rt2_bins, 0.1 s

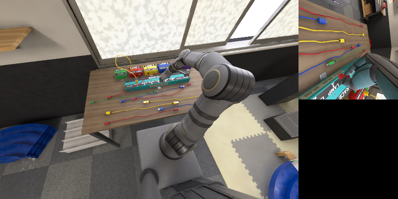R 458 -53 113, 45 -3 -89, -28 94 -17, 0, tips 12 34 104, 13 54 105, 5 38 53. Base. Camera 7 143 626, 52 -11 -85, -21 -98 0

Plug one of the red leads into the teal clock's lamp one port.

0 136 129 127 128 118 118 255 128 128 128 128 128 128 128 128 128 128 128 128
